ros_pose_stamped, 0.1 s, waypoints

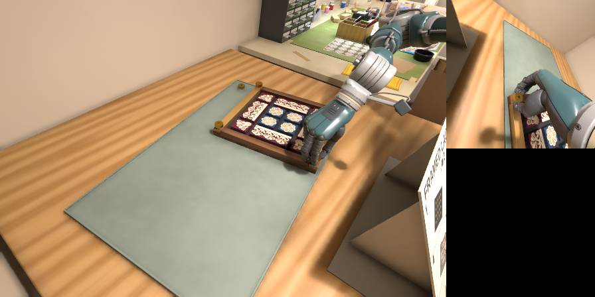R 413 -8 56, 2 3 -100, 65 76 4, 19, tips 14 30 124, 25 63 127, 6 64 127, -10 43 56, -22 42 51. Base. Camera 477 551 522, 23 -71 -66, -94 -34 3
pose: {position: {x: 0.4128, y: -0.0080, z: 0.0559}, orientation: {x: 0.348, y: 0.937, z: 0.018, w: 0.004}}
gripper: {position: 0.0188}
thumb: {thumb_x: 0.0145, thumb_y: 0.0296, thumb_z: 0.1244}
index: {index_x: 0.0245, index_y: 0.0626, index_z: 0.1267}
middle: {middle_x: 0.0065, middle_y: 0.0642, middle_z: 0.1268}
ring: {ring_x: -0.0104, ring_y: 0.0431, ring_z: 0.0558}
little: {little_x: -0.0220, little_y: 0.0420, little_z: 0.0509}
base: {forward: 0.0000, left: 0.0000, turn_left: 0.000}

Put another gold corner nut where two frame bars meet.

pose: {position: {x: 0.4148, y: -0.0092, z: 0.0685}, orientation: {x: 0.049, y: 0.999, z: 0.022, w: 0.001}}
gripper: {position: 0.0270}
thumb: {thumb_x: 0.0142, thumb_y: 0.0241, thumb_z: 0.1243}
index: {index_x: 0.0240, index_y: 0.0676, index_z: 0.1255}
middle: {middle_x: 0.0064, middle_y: 0.0693, middle_z: 0.1261}
ring: {ring_x: -0.0105, ring_y: 0.0423, ring_z: 0.0576}
little: {little_x: -0.0213, little_y: 0.0411, little_z: 0.0516}
base: {forward: -0.0001, left: -0.0002, turn_left: -0.001}
